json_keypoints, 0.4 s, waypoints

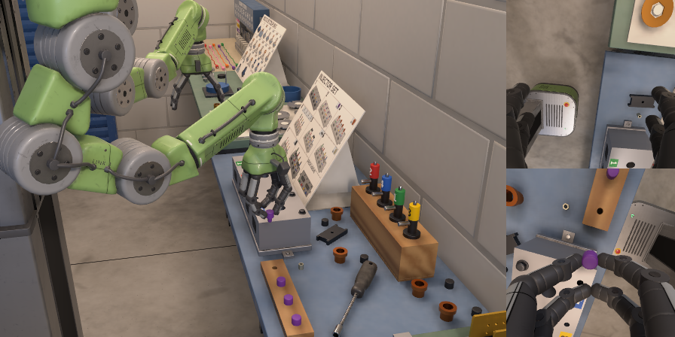R 386 -8 127, 0 0 -100, -95 -32 0, 13, tips 18 -15 146, 18 14 146, -18 7 143, -18 -7 143. L 295 570 200, 0 0 -100, 100 9 0, 126, tips 18 74 147, 18 -74 147, -18 -74 147, -18 74 147. Base. Camera 185 -1029 682, 16 90 -41, 98 -18 -2
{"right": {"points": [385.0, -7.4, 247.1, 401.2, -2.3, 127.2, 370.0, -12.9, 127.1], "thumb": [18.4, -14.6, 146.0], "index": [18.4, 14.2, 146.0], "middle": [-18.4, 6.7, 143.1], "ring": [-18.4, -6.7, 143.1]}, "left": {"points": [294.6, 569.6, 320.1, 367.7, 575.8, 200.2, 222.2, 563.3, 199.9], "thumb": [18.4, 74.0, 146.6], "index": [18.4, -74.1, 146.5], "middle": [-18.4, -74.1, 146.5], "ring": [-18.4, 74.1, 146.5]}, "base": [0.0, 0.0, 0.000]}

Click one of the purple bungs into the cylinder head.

{"right": {"points": [380.6, 45.0, 250.7, 389.5, 50.2, 130.7, 371.8, 40.2, 130.7], "thumb": [18.4, -6.9, 142.9], "index": [18.4, 3.9, 142.4], "middle": [-18.4, 4.1, 142.0], "ring": [-18.4, -4.1, 142.0]}, "left": {"points": [294.7, 569.5, 320.1, 367.7, 575.8, 200.3, 222.2, 563.2, 199.9]}, "base": [0.1, -0.1, 0.000]}
